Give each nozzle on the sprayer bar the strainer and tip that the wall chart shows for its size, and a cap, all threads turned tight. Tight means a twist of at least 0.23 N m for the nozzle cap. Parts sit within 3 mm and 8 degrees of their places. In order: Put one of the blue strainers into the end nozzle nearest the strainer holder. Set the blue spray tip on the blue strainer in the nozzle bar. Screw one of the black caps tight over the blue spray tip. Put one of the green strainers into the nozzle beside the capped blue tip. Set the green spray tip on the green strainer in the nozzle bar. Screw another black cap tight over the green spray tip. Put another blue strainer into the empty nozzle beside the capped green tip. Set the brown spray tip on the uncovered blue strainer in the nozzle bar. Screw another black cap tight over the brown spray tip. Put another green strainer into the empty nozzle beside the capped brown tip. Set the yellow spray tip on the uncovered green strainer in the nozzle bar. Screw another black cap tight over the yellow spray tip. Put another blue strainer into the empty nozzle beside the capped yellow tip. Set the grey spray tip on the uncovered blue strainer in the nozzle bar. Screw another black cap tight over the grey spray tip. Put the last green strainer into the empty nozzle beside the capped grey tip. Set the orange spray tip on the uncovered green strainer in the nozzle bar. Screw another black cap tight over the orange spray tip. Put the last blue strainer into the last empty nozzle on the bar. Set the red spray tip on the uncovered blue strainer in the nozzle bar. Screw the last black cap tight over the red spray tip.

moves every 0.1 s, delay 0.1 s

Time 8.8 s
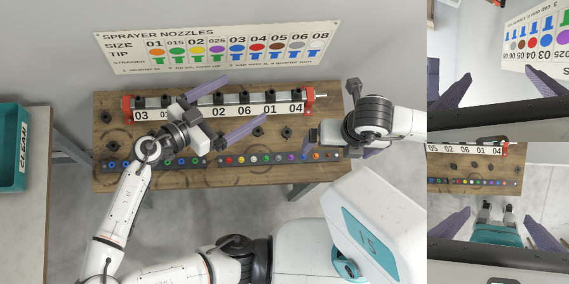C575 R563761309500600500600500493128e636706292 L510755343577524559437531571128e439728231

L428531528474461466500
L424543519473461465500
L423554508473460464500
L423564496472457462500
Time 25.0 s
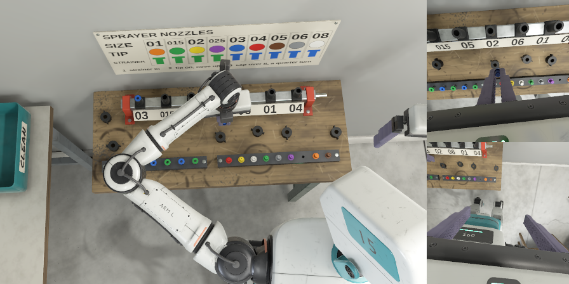C575 R595731306500600500600500493128e653699274 L499818346501600500599499513011e444757296

L452493517
L451494516
L451495516
L451495517
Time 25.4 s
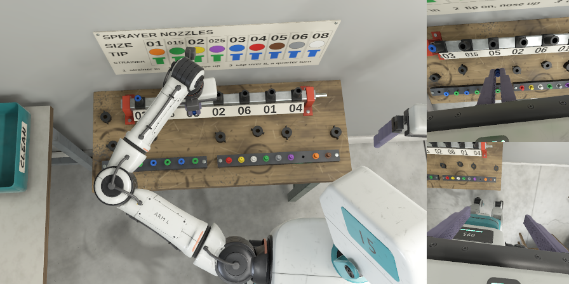C575 R595731306500600500600500493128e653700274 L477815353501600500599499513011e440757289

L452496517
L452498517
L451500517500500501500e502497503
L453503516e504496507
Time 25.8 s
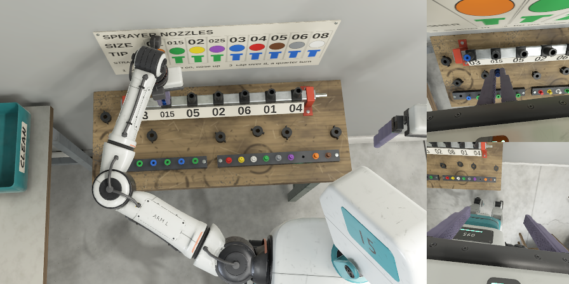C575 R595731306500600500600500493128e653700274 L456813360501600500599499513011e439757288

L457506515
L467511512
L478514509
L489514505
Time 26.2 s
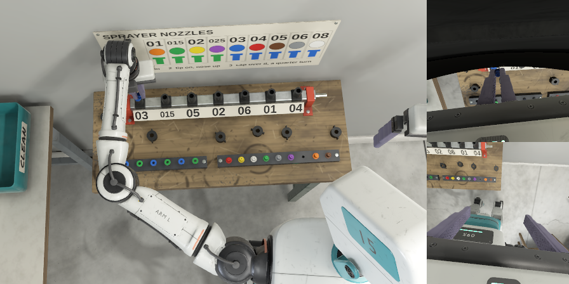C575 R595731306500600500600500493128e653699274 L439817366501600499599499513011e440757291

L497511502
L500507500
hold
hold
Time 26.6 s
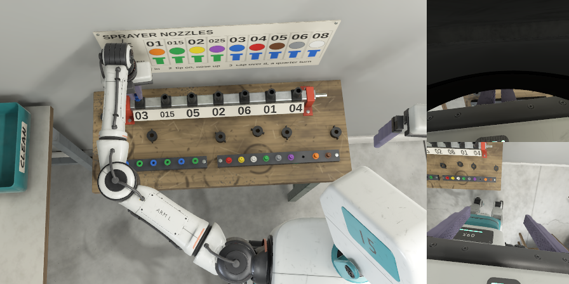C575 R595731306500600500600500493128e653699274 L437821366500600500599500513011e441759292

hold
L500502500
L500505500
L500507500
L501507500
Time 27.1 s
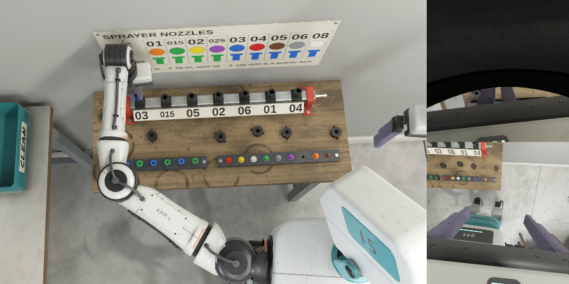C575 R595731306500600500600500493128e653699274 L437822366500600500599500513011e441759291

hold
L500501500
hold
hold
L500500500500500500511
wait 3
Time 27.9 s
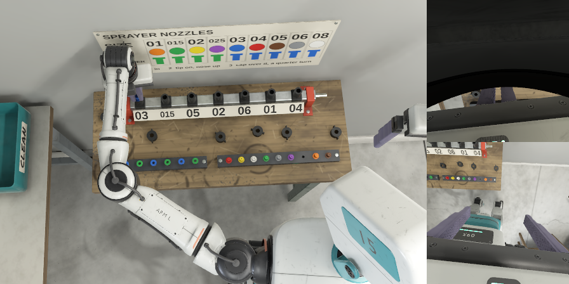C575 R595731306500600500600500493128e653699274 L437824366500600500599500513011e441760291

hold
hold
L500499500
L500490500
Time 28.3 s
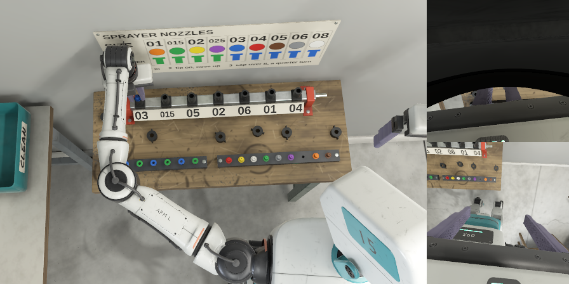C575 R595731306500600500600500493128e653699274 L437824366500600500599500513022e441760291

L499480499500499500528
L495471494500496500500
L489469487500494500500
L477482483500492500500
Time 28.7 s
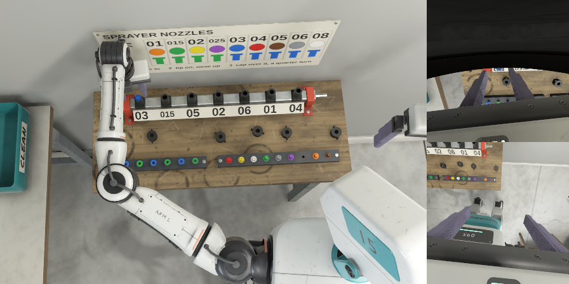C575 R595731306500600500600500493128e653699274 L436814364500600500599500517050e440758291

L466499483500491500500
L463515486500492500500
L465526490500492500500e495505494
L469533494499492500500e500504499
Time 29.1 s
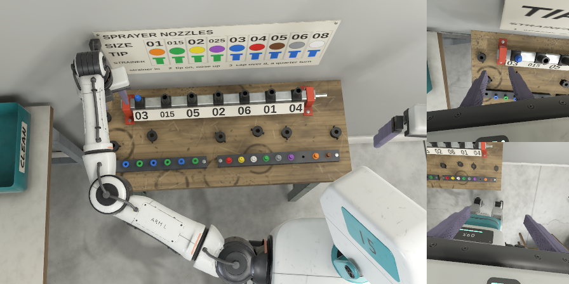C575 R595731306500600500600500493128e653699274 L422816358500600500596500529050e437758285

L473536498500491500500e501509504
L478538502500492501500e504513507
L482540503500492501500e507513511
L489536505500492501500e507511512
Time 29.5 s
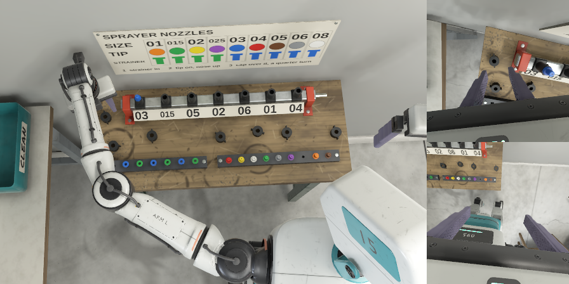C575 R595731306500600500600500493128e653699274 L411832357501600500591500541050e438762286

L494530506501492501500
L498522505501495500500
L499515502
L500507501
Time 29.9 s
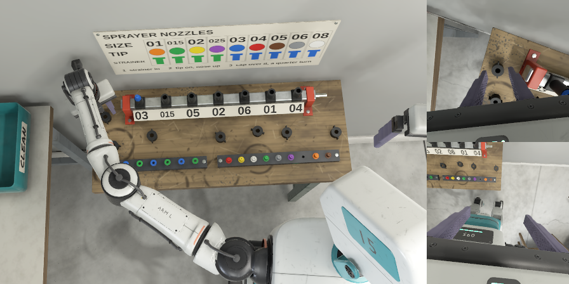C575 R595731306500600500600500493128e653699274 L409844359500600500587500549050e441766291

hold
L500500499
hold
L500500500
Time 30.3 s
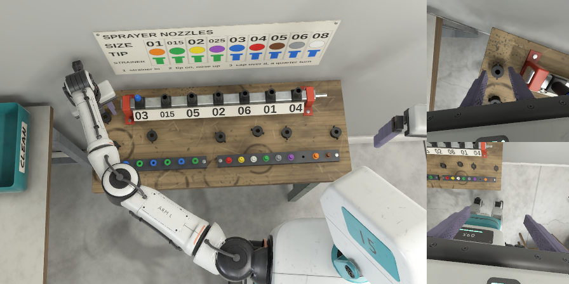C575 R595731306500600500600500493128e653699274 L409845359500600500587500549050e441767292

L500501500
L500510500
L500518500
L500514500
hold
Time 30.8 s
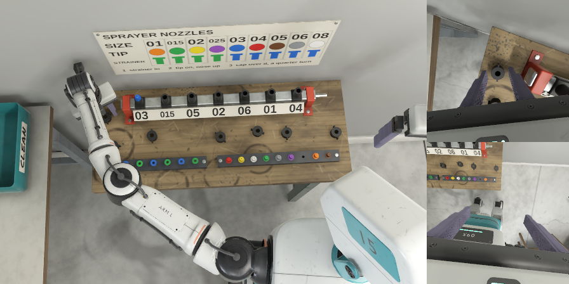C575 R595731306500600500600500493128e653699274 L409849359500600500587500549050e441769292

hold
L500500500500500500473
hold
hold
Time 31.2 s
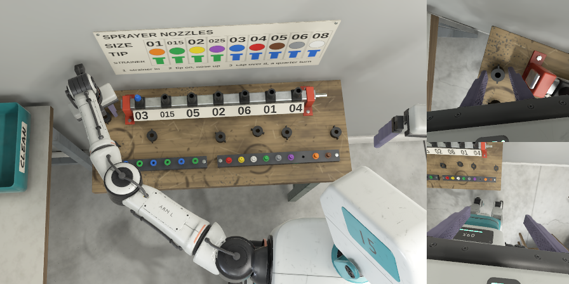C575 R595731306500600500600500493128e653699274 L409850359500600500587500549050e441770292

hold
hold
hold
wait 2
L500489500500500500490
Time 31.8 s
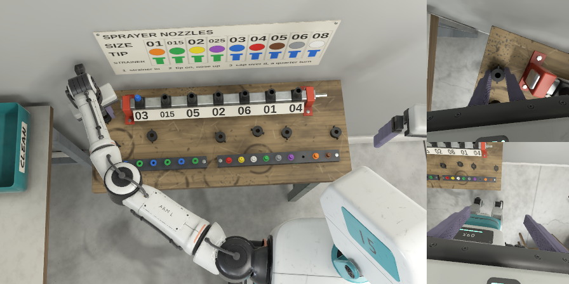C575 R595731306500600500600500493128e653699274 L409850359500600500587500549031e441770292

L500477501500499500500
L503466501500496500500
L507461501500493500500
L511459502500491500500
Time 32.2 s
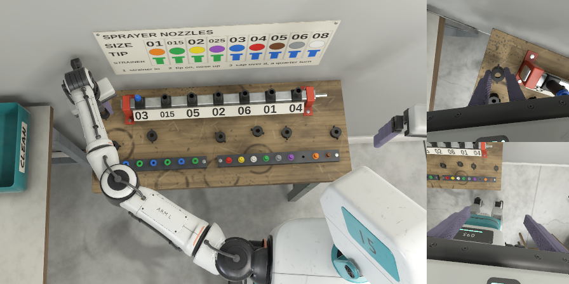C575 R595731306500600500600500493128e653699274 L409839359500600501585500552031e440766291

L516460504499491500500
L521462505499491500500e501485500
L525465506500491500500e500486501
L528468506500490500500e502486503
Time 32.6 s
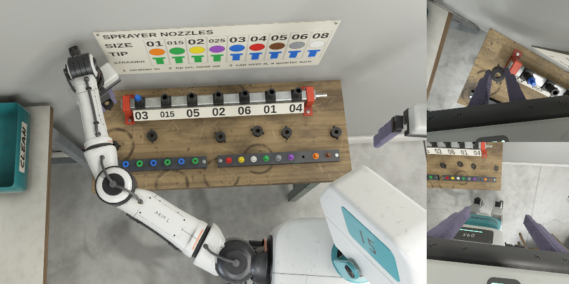C575 R595731306500600500600500493128e653699274 L416824361500600500578500562030e439760289

L531473508500490500500e504488506
L535481509500491500500e504493506
L537492509500491499500
L528511506500491499500
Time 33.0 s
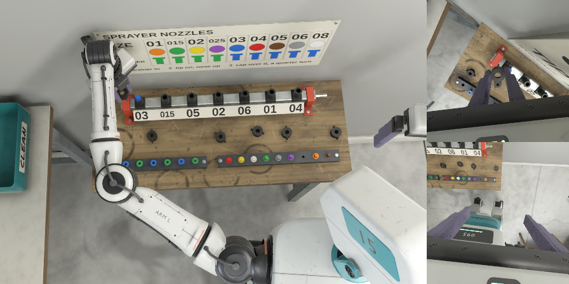C575 R595731306500600500600500493128e653699274 L431812365499600500567500574030e440755290

L516526504500492499500
L506528502500495499500
L501522501
L500511500
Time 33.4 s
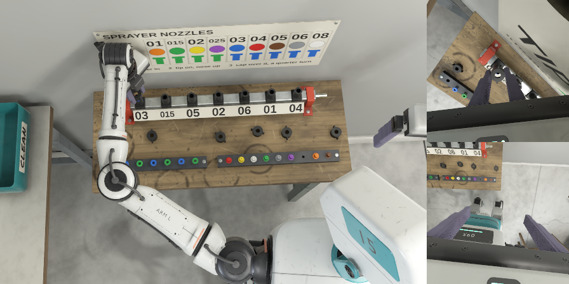C575 R595731306500600500600500493128e653699274 L437821366500600500559500580030e441758291

hold
L500500500
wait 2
L500502500
L500504500
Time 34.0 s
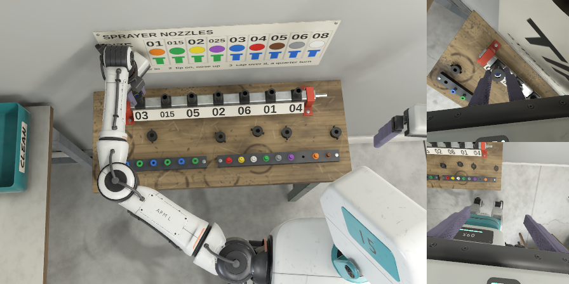C575 R595731306500600500600500493128e653699274 L438823366500600500560500580030e440759291

L500506500
L500507500
L499506500
hold
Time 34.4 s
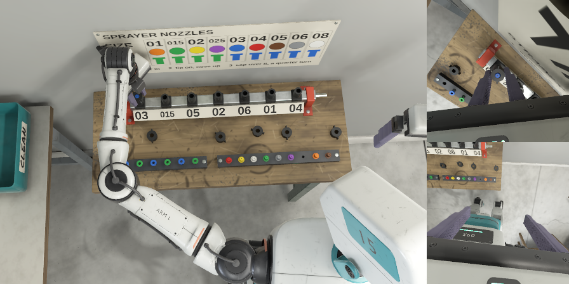C575 R595731306500600500600500493128e653699274 L438826366500600500560500580030e440760291

hold
hold
L500502500
L501505500500504500500
L501505500500523500500
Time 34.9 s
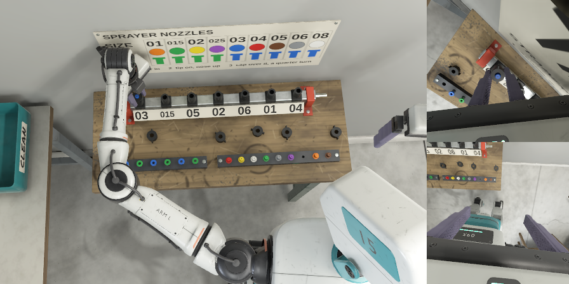C575 R595731306500600500600500493128e653699274 L437827366500600500560500580030e440760291

L500502500500543500500
L500502500500553500500e500500500
L500501500500556500500
L500501500500556500500
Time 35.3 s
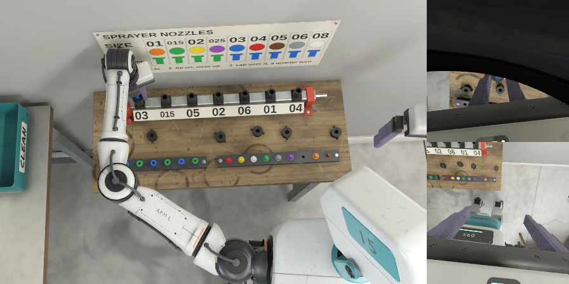C575 R595731306500600500600500493128e653699274 L437827366500600500596500529030e440761291

L501501500500556500500
L501500500500555500500e500499499
L501500500500552500500
L501499500500533500500
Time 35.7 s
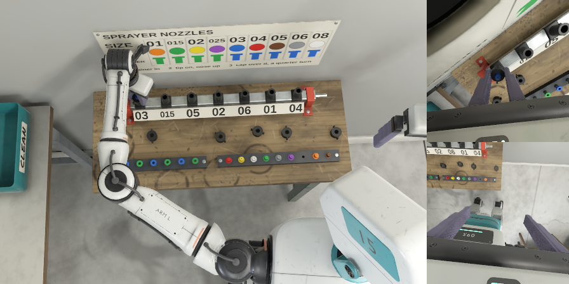C575 R595731306500600500600500493128e653699274 L437828366500600500591500458030e440761291

L501499500500512500500
hold
hold
L501499500500502500517
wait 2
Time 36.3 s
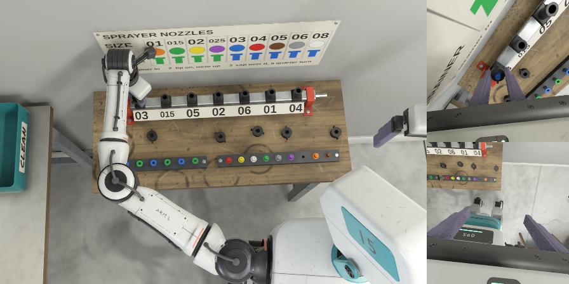C575 R595731306500600500600500493128e653699274 L437828366500600500575500434031e440761291

hold
L500500500
hold
L500493500
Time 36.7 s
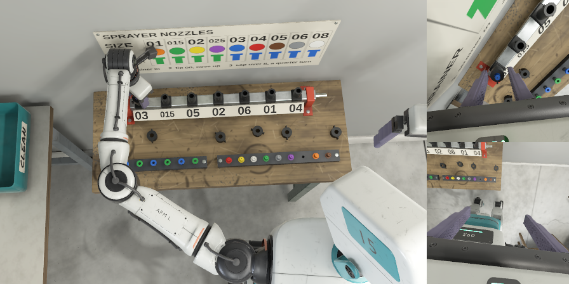C575 R595731306500600500600500493128e653699274 L438827366500600500574500433048e440761291

L500479500
L500465497500497500482
L499458492500491500500e498485495
L499463481500486500500e492487486
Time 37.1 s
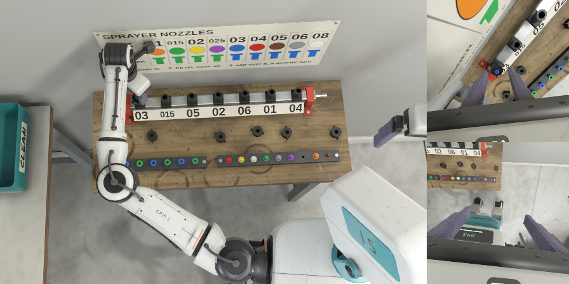C575 R595731306500600500600500493128e653699274 L438817365500600500577500436048e440759291

L500475467500485500500
L499490457499485500500
L499503454499486499500
L500515455499486499500
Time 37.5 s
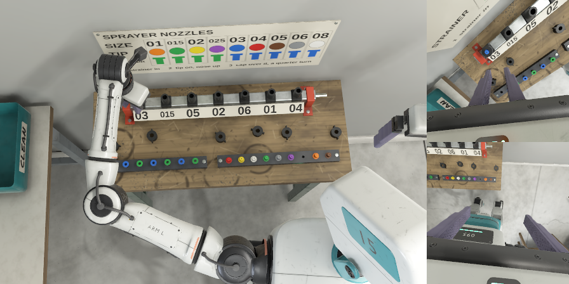C575 R595731306500600500600500493128e653699274 L437808351499600501589501454030e434757279

L500523457499485499500
L500527460499485499500
L500531462499486500500
L500535467500486500500
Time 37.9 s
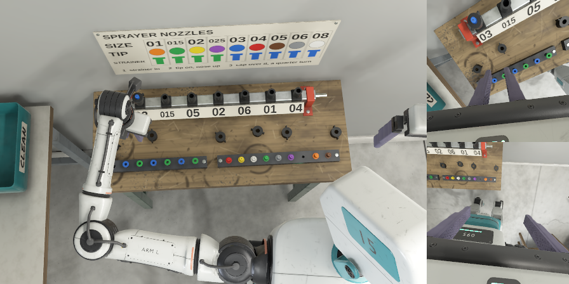C575 R595731306500600500600500493128e653699274 L438818333499600501597501475030e429762261

L500538471500485499500
L500538477499485499500
L500536486499486500500e501504487
L500530493500489500500e501504494
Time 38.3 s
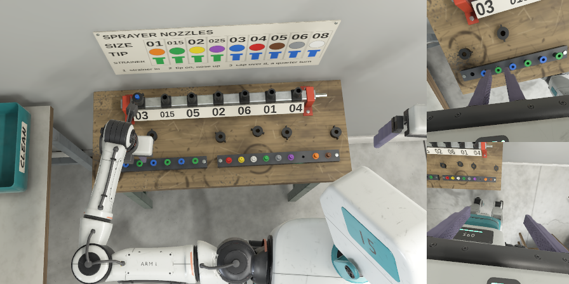C575 R595731306500600500600500493128e653699274 L437834321499600500600501497030e428765247

L500523498e500502498
L500515500
L500506500
hold
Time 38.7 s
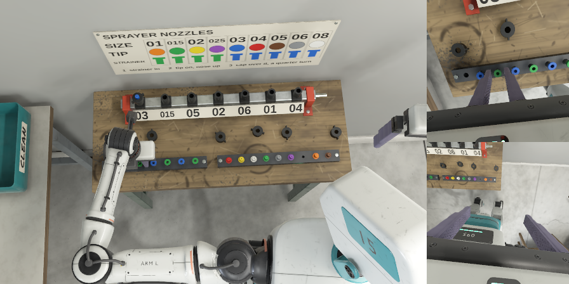C575 R595731306500600500600500493128e653699274 L438843320500600500600500504030e428766246

hold
L500500500
L500500500500500500485
hold
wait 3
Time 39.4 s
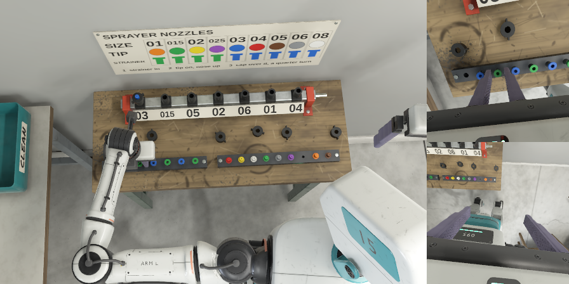C575 R595731306500600500600500493128e653699274 L438843320500600500600500504024e428766246

hold
L500498500
L500490500500500500496
L501479502
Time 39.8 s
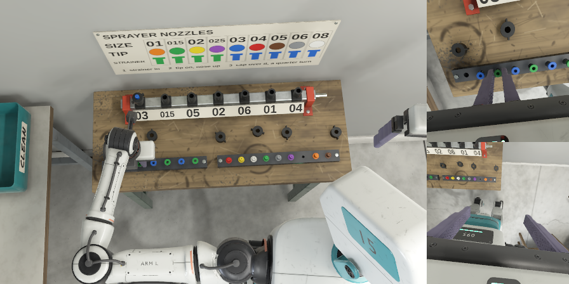C575 R595731306500600500600500493128e653699274 L438842320500600500600500504018e428766246

L505471511
L509467521
L513468531
L516471538
